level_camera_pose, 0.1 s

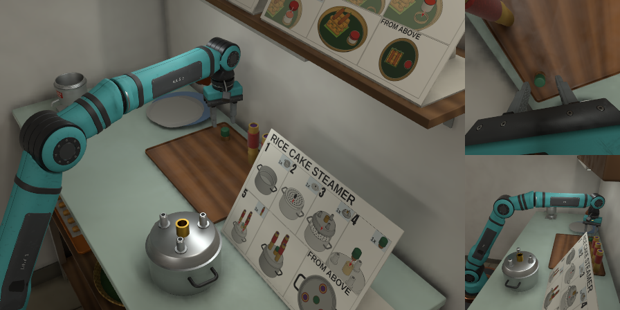R -36 886 1402, 0 100 0, -93 0 -36, 50. Camera 968, -1 59 81, 100 1 0
R491721601500600500407500464050

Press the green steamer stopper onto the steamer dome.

R492724605500600500407500464050
